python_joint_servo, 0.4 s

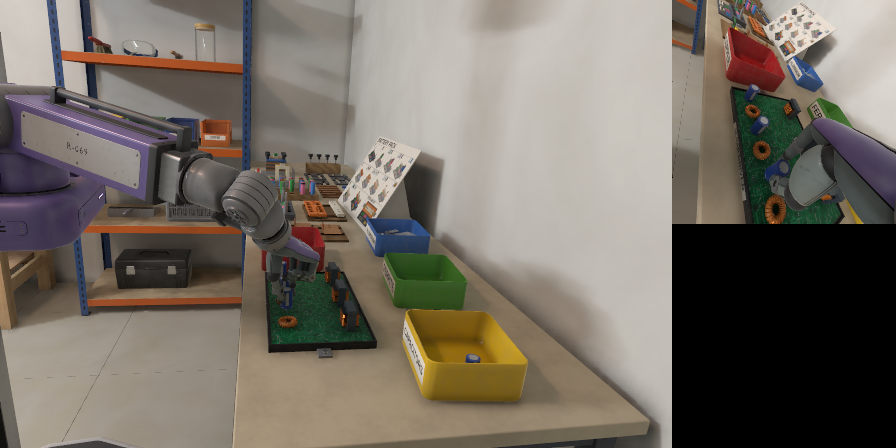R joints 38 81 18 38 -74 -84, 518 -218 55, 0 0 -100, 79 62 0, 0, tips 15 32 122, 16 62 122, 7 33 77, -8 29 70, -16 30 61. Torso joints 687. Base. Camera 372 -958 417, 28 92 -28, 96 -28 6
arm.servo_j([0.655, 1.406, 0.018, 0.657, -1.292, -1.473])
arm.gripper.move(0.000)
arm.move_thumb(0.015, 0.032, 0.122)
arm.move_index(0.016, 0.062, 0.122)
arm.move_middle(0.007, 0.033, 0.077)
arm.move_ring(-0.008, 0.029, 0.070)
arm.move_little(-0.016, 0.030, 0.061)
torso.move(0.687)
base.move(0.000, 0.000, 0.000)

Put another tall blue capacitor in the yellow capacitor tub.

arm.servo_j([0.647, 1.506, 0.060, 0.631, -1.348, -1.378])
arm.move_thumb(0.020, 0.067, 0.103)
arm.move_index(0.023, 0.026, 0.106)
arm.move_middle(0.007, 0.032, 0.072)
arm.move_ring(-0.008, 0.028, 0.065)
arm.move_little(-0.016, 0.030, 0.059)
